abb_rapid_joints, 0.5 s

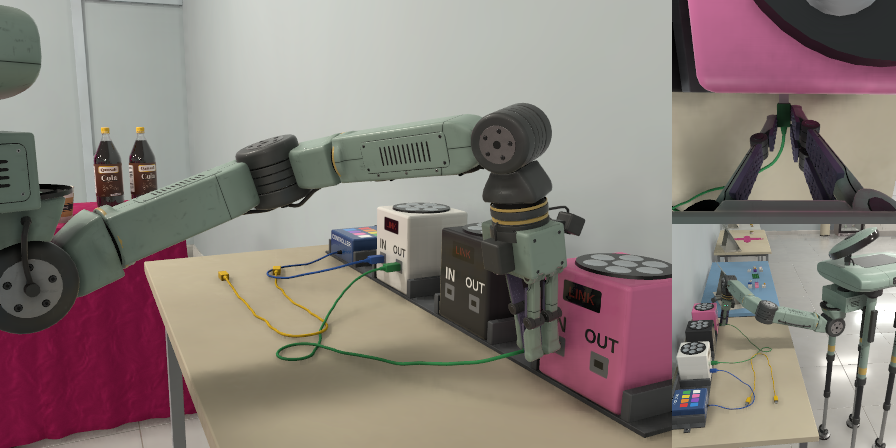R joints 6 107 85 80 84 93 -64, 659 -440 71, 18 -7 -98, -38 -93 0, 16. Torso joints 528. Base. Camera 8 -753 340, 70 69 -18, 71 -71 0
MoveAbsJ [5.6,106.9,85.0,80.1,84.4,93.0,-64.2], vmax, fine, tool0;
g_MoveTo 16.0;
Set_torso [528.3];
Set_base [0.0,0.0,0.0];

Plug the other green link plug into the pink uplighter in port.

MoveAbsJ [6.8,106.6,85.6,76.8,84.9,92.8,-62.1], vmax, fine, tool0;
g_MoveTo 0.2;
